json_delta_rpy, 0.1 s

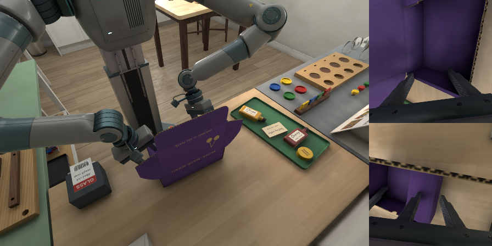R 512 -128 85, 2 32 -95, -5 -95 -32, 54. L 530 115 62, 58 2 -81, -81 -11 -58, 96. Base. Camera 877 -192 674, -58 32 -75, 53 85 -5

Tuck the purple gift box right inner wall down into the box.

{"right": {"position": {"x": 0.1, "y": 0.3, "z": -4.2}, "rotation": {"roll": -3.6, "pitch": -1.1, "yaw": 2.8}}, "left": {"grip": 0.74}}
